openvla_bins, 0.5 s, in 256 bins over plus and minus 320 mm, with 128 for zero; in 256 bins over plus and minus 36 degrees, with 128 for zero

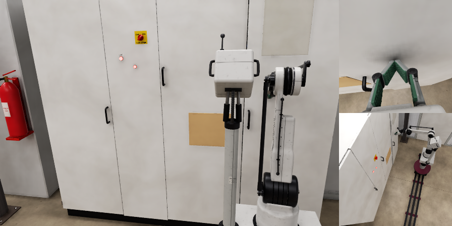R 663 -108 1778, 17 35 92, 98 1 -18, 0. Base. Camera 1695, -4 -95 -31

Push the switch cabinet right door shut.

129 126 134 127 131 129 0 128 128 128
